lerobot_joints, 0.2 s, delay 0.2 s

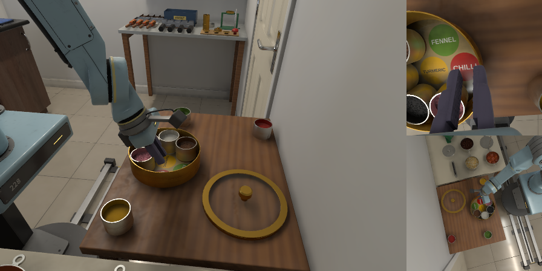R joints 9 29 8 128 59 -3 116, 533 -13 92, 42 1 -91, 6 -100 1, 14. Torso joints 519. Base. Camera 650 -412 450, -4 81 -59, 100 8 4
{"j1.pos": 9.2, "j2.pos": 29.0, "j3.pos": 8.5, "j4.pos": 127.9, "j5.pos": 58.7, "j6.pos": -2.9, "j7.pos": 115.9, "grip.pos": 19, "t1.pos": 519.2, "forward.pos": 0.0, "left.pos": 0.0, "turn_left.pos": 0.0}

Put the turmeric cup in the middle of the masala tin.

{"j1.pos": 27.5, "j2.pos": 28.0, "j3.pos": 17.2, "j4.pos": 132.9, "j5.pos": 54.7, "j6.pos": -5.9, "j7.pos": 116.8, "grip.pos": 19, "t1.pos": 519.2, "forward.pos": 0.0, "left.pos": -0.2, "turn_left.pos": 0.0}
